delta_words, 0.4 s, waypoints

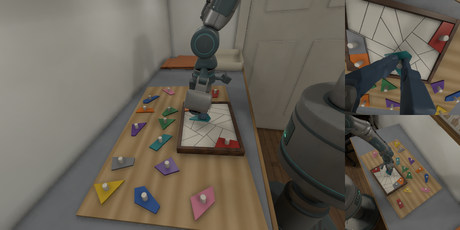R 81 347 466, -1 100 -1, -21 -1 -98, 12. Base. Camera 428, -5 59 81, 100 8 0

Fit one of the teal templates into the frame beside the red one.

R left 1 down 1 near 85 tipnear 1 ccw 10 close 4 B500500500
